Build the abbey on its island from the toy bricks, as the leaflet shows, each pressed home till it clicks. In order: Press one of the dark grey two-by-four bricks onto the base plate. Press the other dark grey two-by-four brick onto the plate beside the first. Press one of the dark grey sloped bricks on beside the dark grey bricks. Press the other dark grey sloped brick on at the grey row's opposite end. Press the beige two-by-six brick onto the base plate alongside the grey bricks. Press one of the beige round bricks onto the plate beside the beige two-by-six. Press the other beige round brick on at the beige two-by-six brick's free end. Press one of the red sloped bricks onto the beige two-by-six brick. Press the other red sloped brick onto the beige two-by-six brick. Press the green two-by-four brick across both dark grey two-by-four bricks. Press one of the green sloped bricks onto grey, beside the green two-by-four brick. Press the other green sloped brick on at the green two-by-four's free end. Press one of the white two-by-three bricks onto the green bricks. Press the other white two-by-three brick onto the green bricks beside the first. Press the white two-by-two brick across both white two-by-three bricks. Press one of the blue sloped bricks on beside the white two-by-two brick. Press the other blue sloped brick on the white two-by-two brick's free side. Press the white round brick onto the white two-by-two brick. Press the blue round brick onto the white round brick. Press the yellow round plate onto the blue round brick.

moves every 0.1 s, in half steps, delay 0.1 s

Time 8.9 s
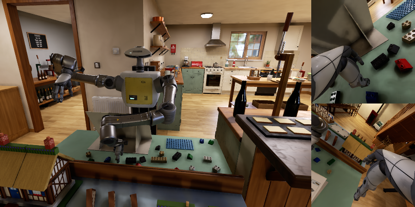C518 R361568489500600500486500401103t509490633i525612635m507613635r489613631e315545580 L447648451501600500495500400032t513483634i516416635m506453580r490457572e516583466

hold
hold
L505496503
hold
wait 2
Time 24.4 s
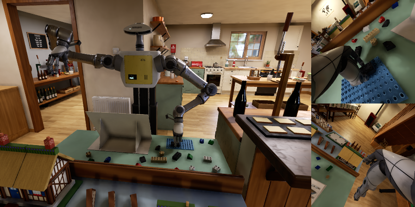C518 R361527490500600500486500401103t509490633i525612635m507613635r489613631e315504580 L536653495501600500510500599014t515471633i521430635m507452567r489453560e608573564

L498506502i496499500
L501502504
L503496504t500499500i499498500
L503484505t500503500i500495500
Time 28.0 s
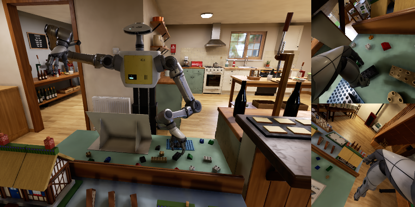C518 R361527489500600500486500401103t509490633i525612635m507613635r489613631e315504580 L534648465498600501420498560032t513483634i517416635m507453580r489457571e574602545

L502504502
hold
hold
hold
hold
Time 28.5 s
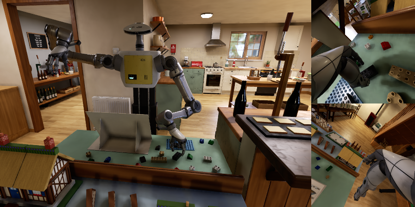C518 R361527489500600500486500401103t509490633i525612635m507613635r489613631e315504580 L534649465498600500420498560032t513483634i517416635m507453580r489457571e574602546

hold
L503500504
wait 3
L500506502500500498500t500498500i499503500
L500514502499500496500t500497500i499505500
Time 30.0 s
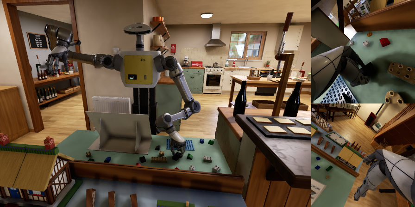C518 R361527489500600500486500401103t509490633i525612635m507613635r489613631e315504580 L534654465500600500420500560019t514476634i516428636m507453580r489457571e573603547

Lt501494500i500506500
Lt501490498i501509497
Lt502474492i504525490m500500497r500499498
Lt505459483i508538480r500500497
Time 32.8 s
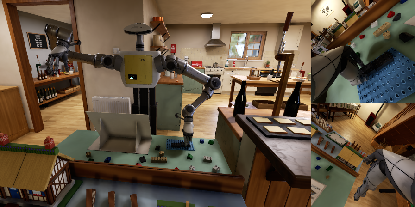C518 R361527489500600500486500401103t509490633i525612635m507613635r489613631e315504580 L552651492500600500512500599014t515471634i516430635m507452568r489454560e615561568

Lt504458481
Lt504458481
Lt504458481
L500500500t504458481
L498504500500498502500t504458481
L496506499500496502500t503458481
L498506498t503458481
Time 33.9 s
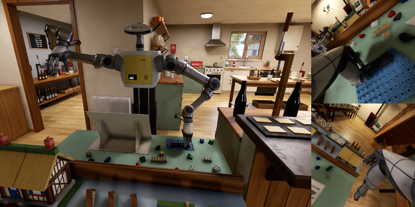C518 R361527489500600500486500401103t509490633i525612635m507613635r489613631e315504580 L551652492500600500511500599014t515471634i516430635m507452568r489454560e614562569

Lt503459482
L500502502t503459482
L504506507t503459481
L503514505t503459482
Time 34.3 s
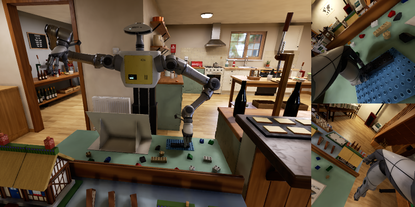C518 R361527489500600500486500401103t509490633i525612635m507613635r489613631e315504580 L551652492500600500511500599014t515471634i517430635m507452568r489454560e614563569

L503520504t503460482
L503526504t503460482
L502526502t505458481i508543478
L503524504t505458481
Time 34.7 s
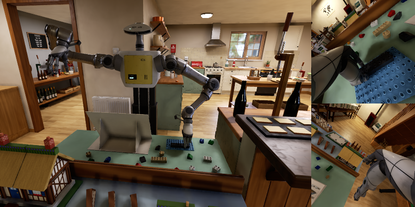C518 R361527490500600500486500401103t509490633i525612635m507613635r489613631e315504580 L551653492500600499511501599014t515471633i517430635m507452568r489454560e613564569

Lt505458481
Lt505458481
Lt505458481
L505518503t502477493i504523492
L505510503t500499500i500501500e502498498
L503502504t500501500i500499500
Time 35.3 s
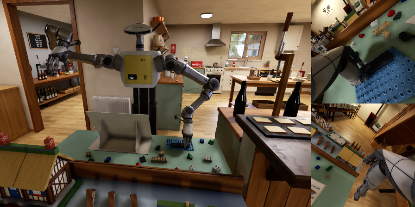C518 R361527490500600500486500401103t509490633i525612635m507613635r489613631e315504580 L551653492500600500511500599014t515471634i517430635m507452568r489454560e613564569

L503498504
L503494504t500500499i500499500
L503488504
L501480504t499504500i500496500m500500501r500500501
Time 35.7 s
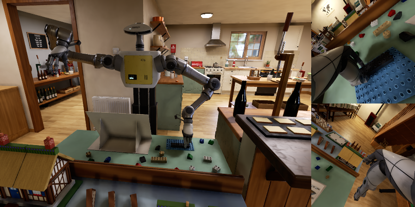C518 R361527489500600500486500401103t509490633i525612635m507613635r489613631e315504580 L552653492500600500511500599018t515473634i517428635m507452568r489454560e614563568

L499468506t499506501i500493500m500501506r500502505
L499468516t499505501m500502508r500503507
R500500502 L499482533t500502500i500497500m500502508r500503507
L500498537m500500506r500501506
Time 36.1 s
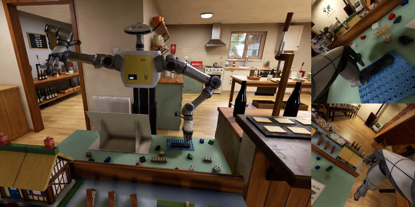C518 R361527489500600500486500401103t509490633i525612635m507613635r489613631e315504580 L551647493500600500511500599025t514478634i517421635m507453573r489456564e616559569

L499510525t500499500m500499504r500500504
L501522514m500499503
L502538510r500500501
L502548512r500500501e486528509
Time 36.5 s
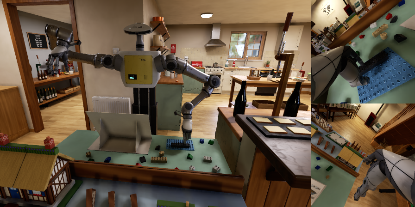C518 R361527490500600500486500401103t509490633i525612635m507613635r489613631e315504580 L551648498500600499511501599025t514478634i516421635m507453579r489457570e615559574

L504560518i500499501e485530505
L506564517
L505504497500500500500t500502500i501497503
L505502495i501497504
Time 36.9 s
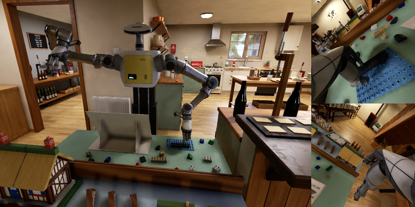C518 R360527491500600500486500401103t509490633i525612635m507613635r489613631e315504580 L551649498499600493511507599025t514478634i515421632m507453580r489457571e614561577

hold
hold
Li500499500
hold
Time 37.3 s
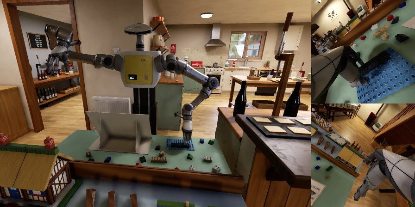C518 R361527489500600500486500401103t509490633i525612635m507613635r489613631e315504580 L552650497499600493511507599027t514479634i516420636m507453580r489457571e614562577

L500490500508500500500t499503500i500496500
L497478496514500499500t499504500i500495500
L476466495512502499500
L449458492506504499500i500499500
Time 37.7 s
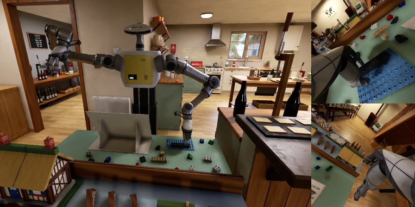C518 R361527489500600500486500401103t509490633i525612635m507613635r489613631e315504580 L551648497500600499511501599031t513482634i516416636m507453580r489457571e615559573

L418464489502508500500i500501500e483538450
L392474484500510500500e465568442
L379486478500512500500
L379494476500514500500
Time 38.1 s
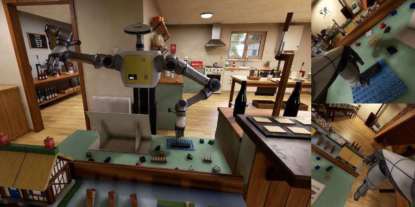C518 R361527489500600500486500401103t509490633i525612635m507613635r489613631e315504580 L535641495500600501516499599033t513483634i516415636m507453580r489457571e612566563

L385502479500512500500
L399510484500510502500e430574447
L422522490500506502500e441556461
L449532492
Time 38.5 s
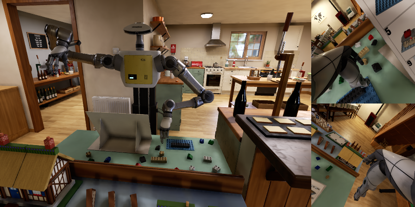C518 R361527489500600500486500401103t509490633i525612635m507613635r489613631e315504580 L511641490501600501524499597033t513483634i516415636m507453580r489457571e597585551

L475532497
L494524499
L502512502
hold
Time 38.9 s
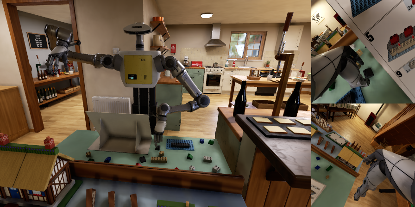C518 R361527489500600500486500401103t509490633i525612635m507613635r489613631e315504580 L503647489501600501525499597033t513483634i516415636m507453580r489457571e590591549

L502500502
hold
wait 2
L505508497t500497500i500504500
L507516492498500500500t501496500i500506499
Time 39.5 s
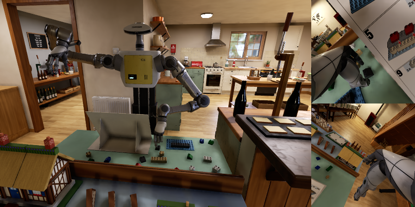C518 R361527489500600500486500401103t509490633i525612635m507613635r489613631e315504580 L504648489500600501525499597033t513483634i516415636m507453580r489457571e590591550

L505524493t501496500i500506499
L504526497t501496500i500506500
L502518500
L502510502t501497500i500504500
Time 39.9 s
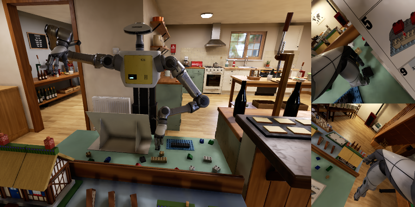C518 R361527489500600500486500401103t509490633i525612635m507613635r489613631e315504580 L504653488500600501525499597026t514479634i516422635m507453580r489457571e590592551

Lt501496500i500506500
Li500506500
Lt501496500i500505500
L500500502t500496500i500506500
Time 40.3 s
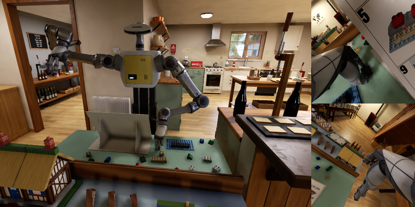C518 R361527489500600500486500401103t509490633i525612635m507613635r489613631e315504580 L504654488500600500525500597019t514475634i516428636m507453580r489457571e589592551

Lt500493499i501508498
Lt502477493i504524491m500500497r500499497
Lt504462485i507537482r500500497
Lt505457481i508540478m500500496r500500497
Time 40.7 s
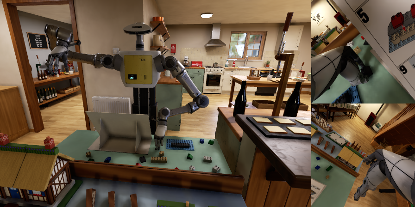C518 R361527489500600500486500401103t509490633i525612635m507613635r489613631e315504580 L504654488500600500525500597015t515473634i517432635m507453578r489456570e589592551

L502496500t505456481i508541478m500500497r500500497
L502488500498498500500t505457481m500500497r500500497
L502474502t505458481m500500497r500500497e505494493
L505454505t505458481m500500497r500499497e512488489
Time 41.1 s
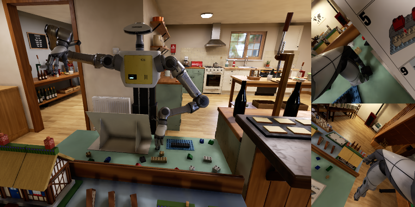C518 R361527489500600500486500401103t509490633i525612635m507613635r489613631e315504580 L504653487500600500524500597014t515472634i517431635m507453575r489456566e589592551

L513438505500496500500t505458481m500500497r500499497e519482492
L544440513500488500500t505459482m500500497r500499497e533472513
L572456524500484500500t505459482m500500497r500499497e549458537
L583488527500484500500t505459481m500500497e549454551
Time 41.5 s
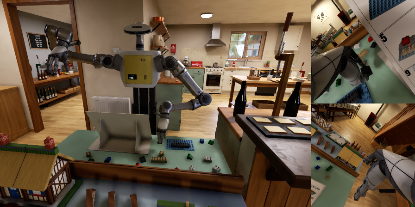C518 R361527489500600500486500401103t509490633i525612635m507613635r489613631e315504580 L510641489500600500519500598014t515471634i517431635m507452571r489455562e594588551

L575516525500486500500t505459481m500499498r500499499e539460551
L548540516t505459481r500499499e518482537
L522552508500496498500t504459482i508543477e498502521
L507544503t504459482m500500499
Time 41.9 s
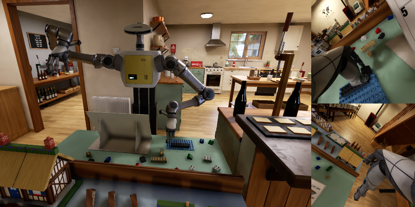C518 R361527490500600500486500401103t509490633i525612635m507613635r489613631e315504580 L523645493500600500511500599014t515471633i517430635m507452568r489454560e602580561

L500528502t504459482
L500512502t504459482
Lt504459482
Lt504459482
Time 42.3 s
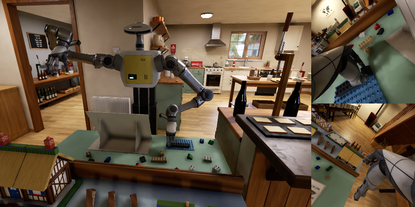C518 R361527489500600500486500401103t509490633i525612635m507613635r489613631e315504580 L523651493500600500510500599014t515471634i517430635m507452567r489454560e601582563

Lt504459482
Lt504459482
L503502505500496502500t504459482
L508504509500492502500t504459482
L508506507t504459482
L504506501t504459482
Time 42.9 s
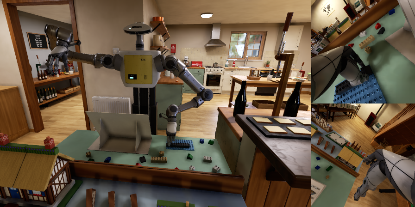C518 R361527489500600500486500401103t509490633i525612635m507613635r489613631e315504580 L524651494500600500507500600014t515471634i517430635m507452567r489454560e600582564

L503504505t504459482
L504504509t504459482
L503504504t504460482
L501504496t504460482
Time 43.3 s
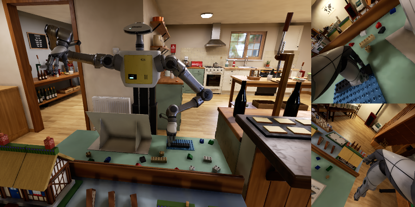C518 R361527489500600500486500401103t509490633i525612635m507613635r489613631e315504580 L524652495500600500507500600014t515471634i517430635m507452567r489454560e600583565

L502502500t504459482
L503504505t504459482
L501510506t504460482
L500516502t504460482
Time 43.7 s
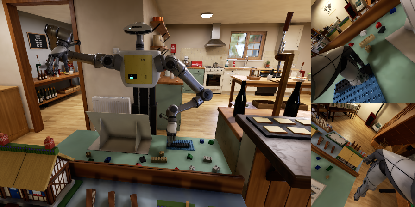C518 R361527489500600500486500401103t509490633i525612635m507613635r489613631e315504580 L524652495500600500507500600014t515471633i517430635m507452567r489454560e600583565

L500520502t504460482
L500520502t504459482
Lt505459482i508542478
L502520502t505459482
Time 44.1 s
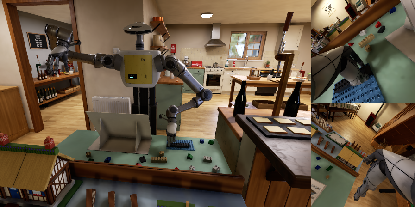C518 R361527490500600500486500401103t509490633i525612635m507613635r489613631e315504580 L524653495500600499507501600014t515471633i517430635m507452567r489454560e600583565

Lt505459482
Lt505459482
Lt503468489i506533486
L503514504t501489497i502512497
L503506504t500501500i500499500
L503502504
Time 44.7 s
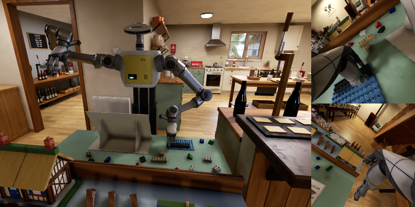C518 R361527490500600500486500401103t509490633i525612635m507613635r489613631e315504580 L524653494500600500507500600015t515472633i516430635m507452567r489454560e600583565

L500498502
L500492502t500501500i500499500
L501486504t500502500i500498500e507494492
L501474506t499505500i500493500m500501504r500501503
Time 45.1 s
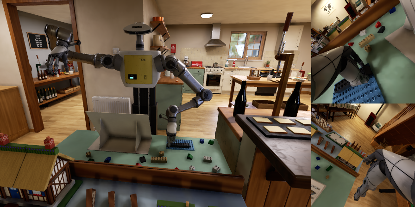C518 R361527489500600500486500401103t509490633i525612635m507613635r489613631e315504580 L524652495500600500507500600018t515474634i516428635m507452567r489454560e600583565

L500468510m500501506r500501506
L499478525t500503500m499501506r500501507
L498492537m499500507r500501506
L497504533t500499500m500500506r500501505
